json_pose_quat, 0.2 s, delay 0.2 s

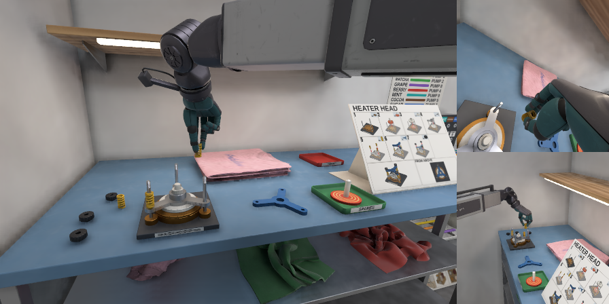R 585 401 166, 0 0 -100, 95 -30 0, 10, tips 15 33 122, 24 56 121, 6 61 123, -8 29 68, -17 31 61. Base. Camera 68 422 291, 95 -18 -26, -18 -98 2
{"arm": {"position": [0.585, 0.401, 0.166], "rotation": [0.000, -0.808, -0.590, -0.001], "gripper": 0.010, "thumb": [0.015, 0.033, 0.122], "index": [0.024, 0.056, 0.121], "middle": [0.006, 0.061, 0.123], "ring": [-0.008, 0.029, 0.068], "little": [-0.017, 0.031, 0.061]}, "base": [0.000, 0.000, 0.000]}

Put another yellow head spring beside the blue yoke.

{"arm": {"position": [0.548, 0.321, 0.140], "rotation": [-0.001, -0.808, -0.589, 0.001], "gripper": 0.000, "thumb": [0.016, 0.044, 0.119], "index": [0.023, 0.051, 0.120], "middle": [0.006, 0.057, 0.122], "ring": [-0.009, 0.029, 0.064], "little": [-0.017, 0.031, 0.058]}}
